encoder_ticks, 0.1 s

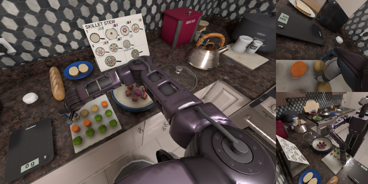R joints 80 13 -102 94 53 -47 46, 482 124 33, 0 0 -100, 64 77 0, 40, tips 12 14 104, 20 67 106, 5 66 105, -8 34 56, -18 33 50. Torso joints 729. Base. Camera 117 -38 541, 54 -31 -79, -50 -87 0
2958,2197,886,3117,2647,1508,2574,40,12,14,104,20,67,106,5,66,105,-8,34,56,-18,33,50,729,0,0,2048

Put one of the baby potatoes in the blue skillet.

2958,2197,886,3117,2647,1508,2574,32,12,18,104,20,62,106,5,61,105,-8,34,55,-17,32,50,730,0,0,2048
